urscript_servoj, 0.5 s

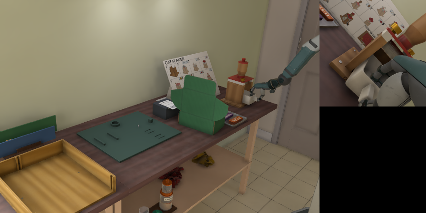R joints -76 51 101 -24 -7, 205 634 866, 14 24 -96, 13 96 26, 30, tips 15 23 124, 22 68 126, 4 69 125. Torso joints 666. Base. Camera -1731 25 1613, 75 53 -40, 59 -80 5
servoj([-1.3289, 0.8929, 1.7589, -0.4227, -0.1292])
rq_move(174)
set_thumb([0.015, 0.023, 0.124])
set_index([0.022, 0.068, 0.126])
set_middle([0.004, 0.069, 0.125])
set_torso([0.666])
set_base([0.000, 0.000, 0.0000])

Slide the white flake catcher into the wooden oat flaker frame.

servoj([-1.3331, 0.9421, 1.6566, -0.3744, -0.1262])
rq_move(214)
set_thumb([0.019, 0.043, 0.119])
set_index([0.021, 0.056, 0.123])
set_middle([0.005, 0.063, 0.123])
set_base([0.000, 0.000, -0.0001])
